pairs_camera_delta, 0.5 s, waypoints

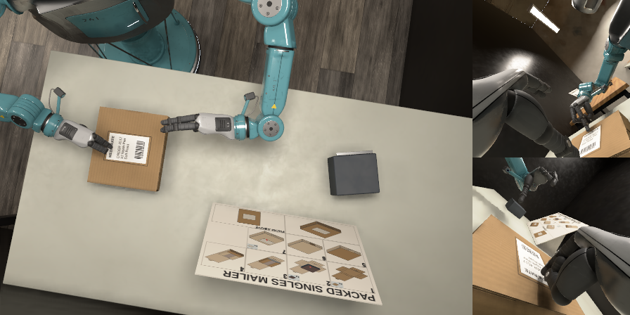R -358 -30 1107, 51 34 79, 71 34 -61, 0, tips 21 44 80, 18 45 124, 6 44 74. L -138 -78 1007, -82 10 56, 56 2 83, 96, tips 15 12 123, 22 -106 124, 4 -106 126. Base. Camera 1160, 0 -8 -100

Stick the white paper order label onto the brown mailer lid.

R: position x=-76 y=-4 z=-63 rotation rx=-0.1 ry=-0.1 rz=+0.0 thumb thumb_x=+0 thumb_y=+0 thumb_z=+0 index index_x=+0 index_y=+2 index_z=+1 middle middle_x=+0 middle_y=+0 middle_z=+1 | L: position x=+0 y=-1 z=-1 thumb thumb_x=+0 thumb_y=+0 thumb_z=+0 index index_x=+0 index_y=+0 index_z=+0 middle middle_x=+0 middle_y=+0 middle_z=+0 | base forward=+0 left=+0 turn_left=+0.0
